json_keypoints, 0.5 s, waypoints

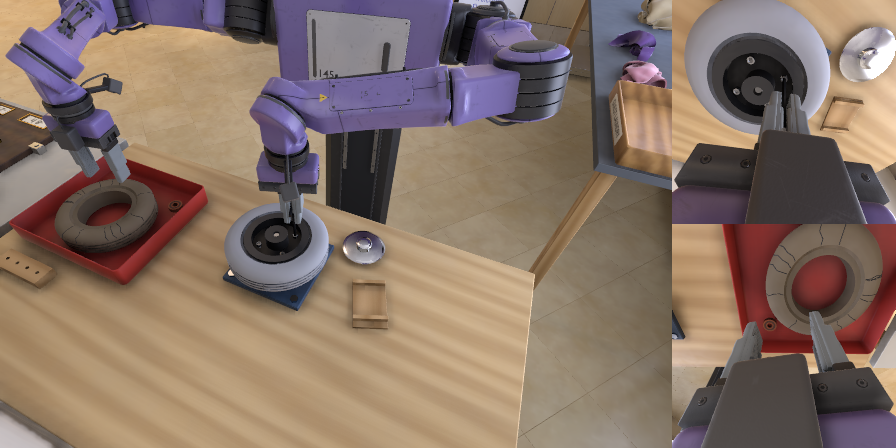R 430 -420 171, 0 0 -100, 0 -100 0, 56. L 432 -51 143, 0 0 -100, -15 99 0, 8. Base. Camera 888 120 637, -67 -13 -73, -21 98 2
{"right": {"points": [429.8, -420.1, 291.0, 430.1, -381.8, 171.0, 430.3, -458.3, 171.0]}, "left": {"points": [431.7, -51.4, 262.8, 429.6, -37.4, 142.8, 433.9, -65.1, 142.8]}, "base": [0.0, 0.0, 0.000]}

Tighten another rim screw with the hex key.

{"right": {"points": [429.8, -419.9, 291.3, 430.2, -381.6, 171.3, 430.3, -458.1, 171.3]}, "left": {"points": [431.4, -55.3, 262.7, 436.9, -47.1, 142.7, 425.1, -63.3, 142.7]}}
